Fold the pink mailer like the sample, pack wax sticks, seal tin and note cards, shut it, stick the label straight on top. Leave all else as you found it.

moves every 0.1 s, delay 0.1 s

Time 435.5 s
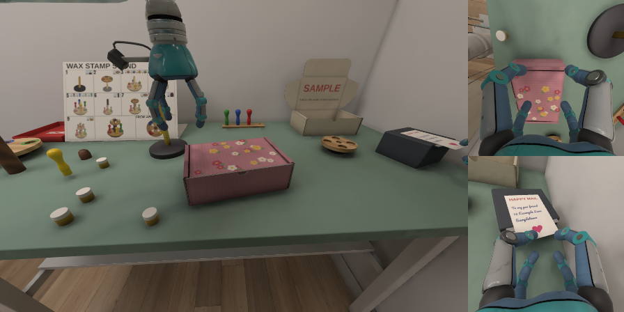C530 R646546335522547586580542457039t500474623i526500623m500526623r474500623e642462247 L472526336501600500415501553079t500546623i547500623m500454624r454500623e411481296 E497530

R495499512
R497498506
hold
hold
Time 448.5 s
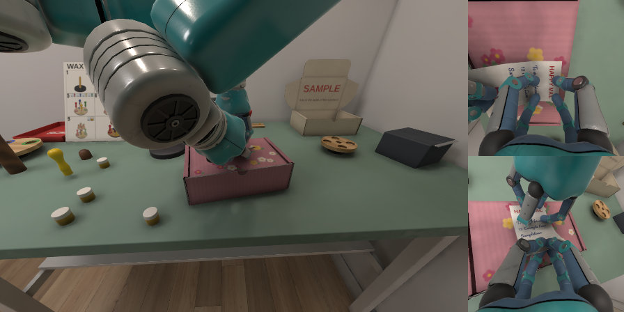C530 R501539326534560573579523444004t500491624i506500623m500509625r492500623e542467300 L498544345499600502415498553032t500522623i523500623m500477623r478500623e445487296 E497530

Rt500496499i504500499m500505499r496500499
Ri507500500m500505500r495500500
Rm500505500r497500501 Lt500504502
Ri504500501m500505500 Lr496500502
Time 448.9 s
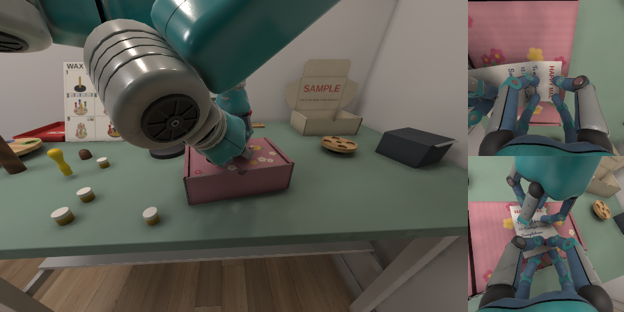C530 R501539326533560573579523444010t500487623i510500622m500511623r489500622e542467300 L498544345500600502415499553032t500522623i522500623m500477623r478500623e445487296 E497530

L500510498i503500502
hold
Rm500504501
Rm500504501 Lm500496502
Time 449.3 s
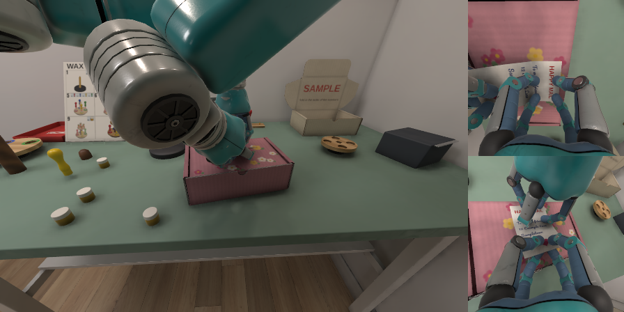C530 R501539326533560573579523444012t500487623i513500623m500513622r487500623e542467300 L498544345499600502415499553032t500522623i522500623m500477623r478500623e445487296 E497530

hold
Lt500505502i504500502r495500502
R501499497
R502499494m500503501
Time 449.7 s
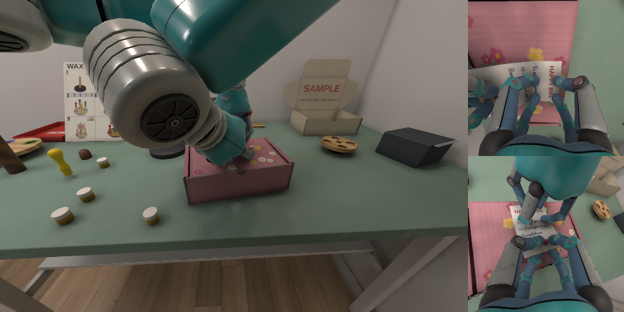C530 R501539326533560573579523444013t500487623i513500623m500514623r487500623e542467300 L498544345500600501415499553032t500522623i522500623m500477623r478500623e445487296 E497530

R503499489m500503501
R504498484500501499500m500503501 Li505500501
R504497480m500500501e495497498 Lm500496501
R505498480m500498500e492489496 Lt500506502m500496501r494500502
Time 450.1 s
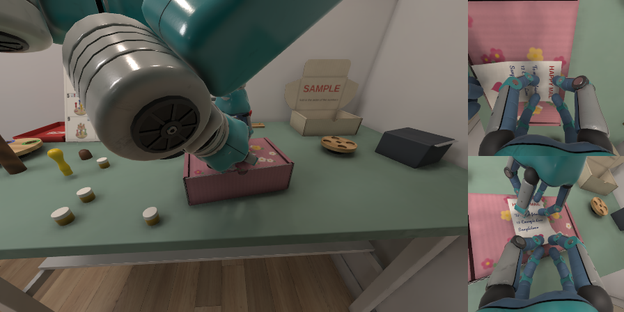C530 R502539321534560573579523443016t500487623i513500623m500516624r487500623e541467300 L498544345499600502415499553033t500523623i523500624m500477624r478500623e445487296 E497530

R506500480500498502500e495488497
R506501483499495505500
R506503489498493509500 Li502500501
R505505494498491512500
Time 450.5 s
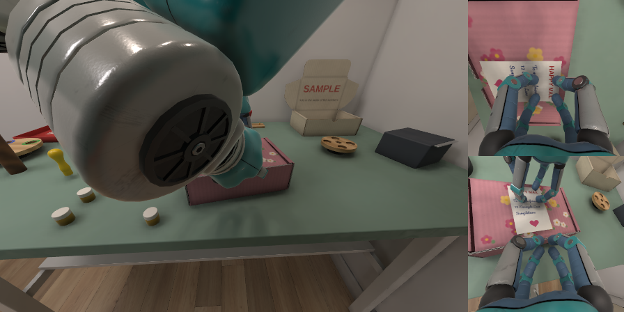C530 R504539313529561574580526446014t500487623i513500623m500514624r487500623e540463299 L498544345500600502415499553033t500523623i524500623m500477623r478500623e445487296 E497530

R505506495499490513500 Lr493500503
R505506495499489513500
R504506495498490512500 Lt500507503
R504505496498492511500 Li501500501
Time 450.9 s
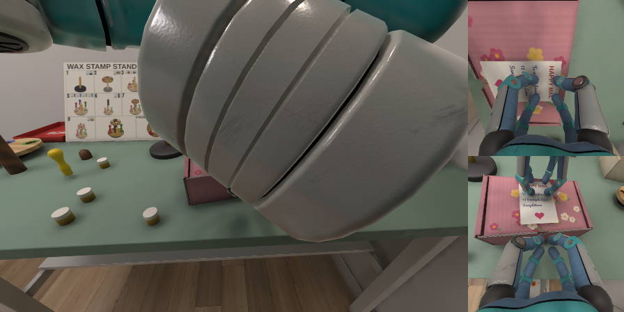C530 R506542310503566575581542460014t500487623i513500623m500514624r487500623e549463302 L498544345500600502415499553033t500523623i524500623m500476623r478500623e445487296 E497530

R502503498499494507500
Lm500497500
hold
Lm500498500r492500502
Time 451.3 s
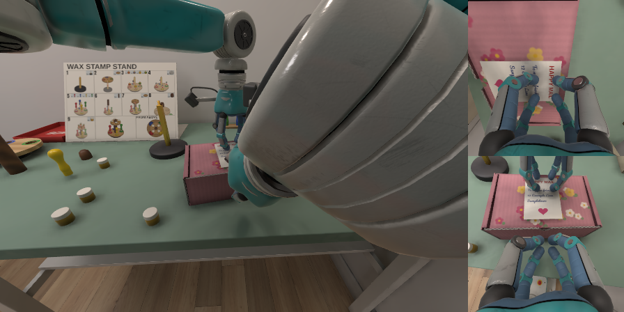C530 R506544309493566574580548465014t500487623i513500623m500514624r487500623e555463303 L498544345499600502415499553034t500523623i524500624m500475624r478500623e445487296 E497530

Li501500500
Li501500500m500501500
Lt500508502i500500499
R500500503 Li499500500
L499510499m500502500r492500503
hold
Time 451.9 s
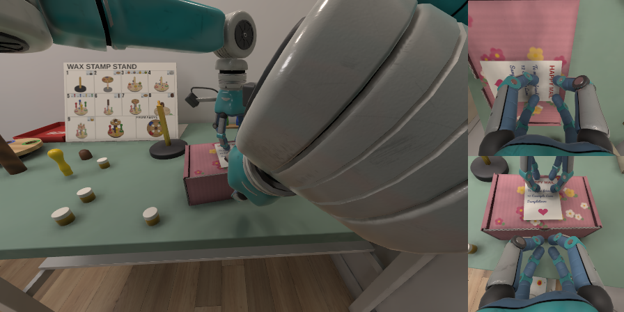C530 R506544309493566574580548465014t500487623i513500623m500514624r487500623e555463303 L498544345499600502415498553035t500523623i524500623m500475623r476500623e445487296 E497530

Lr493500503
Lm500501500
R500500501 Lm500501500
R500504502
R500510503499500501500
R500514505 Li499500500
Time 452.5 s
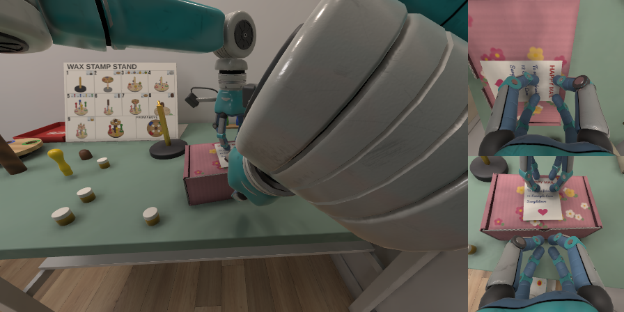C530 R506545310493566574580548465014t500487623i513500623m500514624r487500623e555464303 L498544345500600502415499553034t500524623i524500623m500477623r476500623e445487296 E497530

R499516506
R498514507 Lr494500503
R499510508 Lt500506503
R499505507
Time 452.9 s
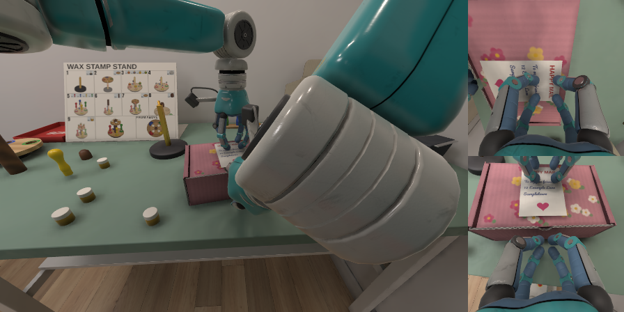C530 R506551312492567574580548465014t500487623i513500623m500514624r487500623e555469303 L498544345500600502415499553033t500524623i523500623m500477623r476500623e445487296 E497530

R499502506
hold
hold
Lt500506502
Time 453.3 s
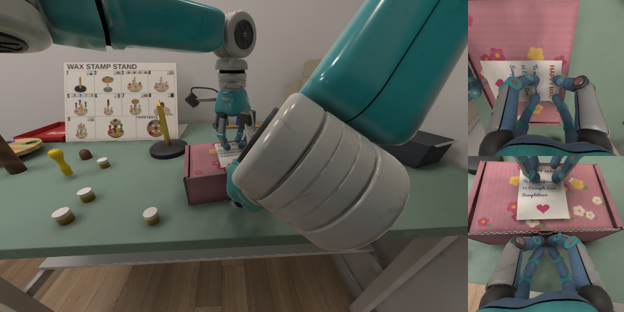C530 R505553314492567574580548465014t500487623i513500623m500514624r487500623e555469303 L498544345500600502415498553033t500523623i523500623m500477623r476500623e445487296 E497530

R500500501
hold
L499507499t500505502
L499505499
L499504498
L499503497
L500503492
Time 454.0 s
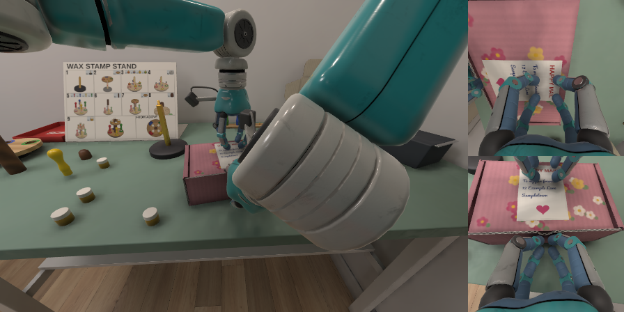C530 R505553314492567574580548465013t500487623i513500623m500514624r487500623e555469303 L498544345500600502415499553034t500524624i523500623m500477623r476500624e445487296 E497530

Rt500499501 L502503487r495500502
L503503484t500501500r497500501
L504503482r500500501
L504503482t500498499r502500500
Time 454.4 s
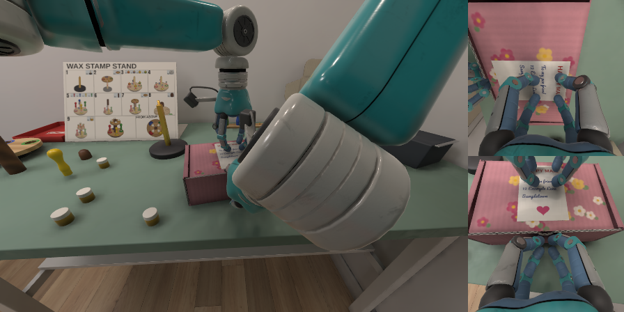C530 R505553314492567574580548465013t500487623i513500623m500514624r487500623e556469303 L499544341500600502415499553038t500528625i523500623m500477623r472500625e441488296 E497530

L503502482t500497499r503500500
L503502482t500497499r504500499
L503502483t500497499r505500499
Rt500498501 L503502484r504500498
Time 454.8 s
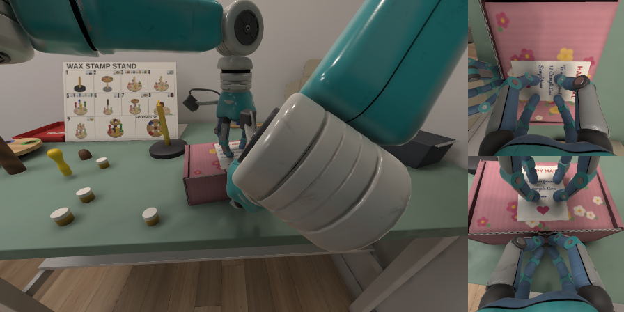C530 R505553314492567574580548465013t500487623i513500623m500514624r487500623e556469303 L501544334500600501415499553035t500525624i523500623m500477623r473500625e438490296 E497530

L503501485r504500499
L502501489r503500499
L501501494
L500501497
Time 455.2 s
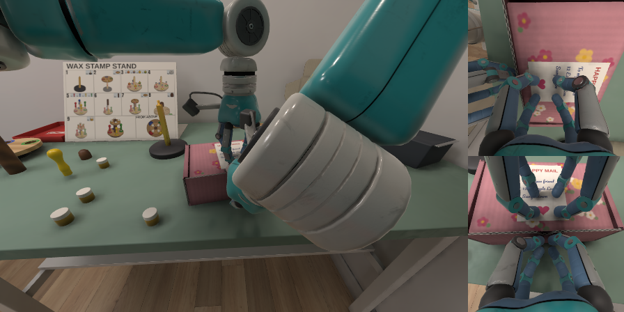C530 R505553314492567574580548465013t500487623i513500623m500514624r487500623e555469303 L502545329500600501415500553033t500523623i523500623m500477623r477500623e436491296 E497530

Rt500497501
hold
Lr499500500
hold
L500503498
L501505498
R500499500 L501506498t500501501
Lr499500501
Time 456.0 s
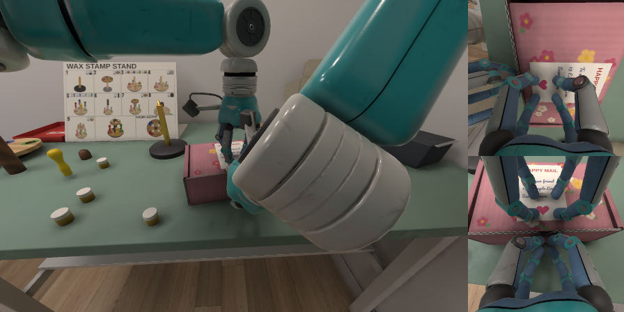C530 R505553314492567574580548465013t500487623i513500623m500514624r487500623e556469303 L502545328500600501415499553033t500523623i523500623m500477623r478500623e436491296 E497530

L500507498r498500501
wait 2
R502496498t500489502i507500500m500507500r492500500 L500502499t500510501i509500500m500491500r489500501
R504491496t500478501i516500500m500515500r484500500 L500497499t500521500i520500499m500480499r478500500
R508485494t500468499i523500500m500523500r477500500 L500488499t500524500i517500500m500483500r475500500
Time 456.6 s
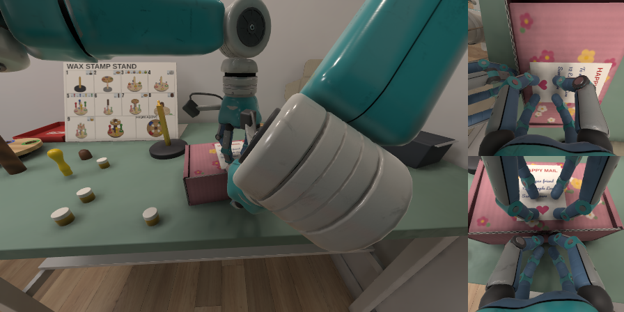C530 R506552314492567574580548465017t500484624i515500623m500515624r486500623e556469303 L502545328499600501415499553035t500523623i524500623m500476623r477500623e437491296 E497530

R514481494498500500500t500470496i521500500m500520500r479500500 L499479499i510500500m500490500r480500499
R523478499496500499500t500483497 L492475497t500502500m500497500r496500500
R532476505494500498500t500501500 L483476495t500495500r504500500
R536475509492500498500t500509502 L472477492
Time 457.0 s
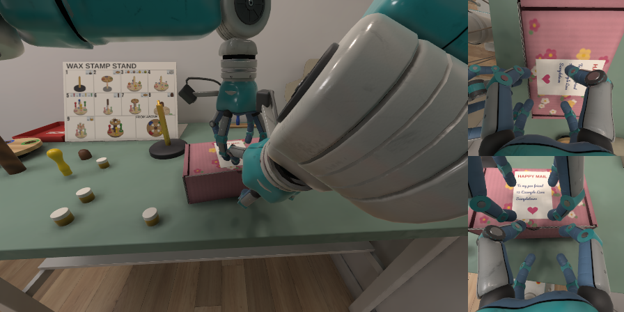C530 R512545312492569572580547463072t500451621i537500623m500537624r463500624e562461303 L500538328500600500415500553072t500546623i540500623m500460623r454500623e434488297 E497530

R539474511491500498500 L464478490r504500500
R539474511491500498500 L461478489
R539474511491500497500t500502500 L461479489
R539474511491500497500 L461479489e462488494
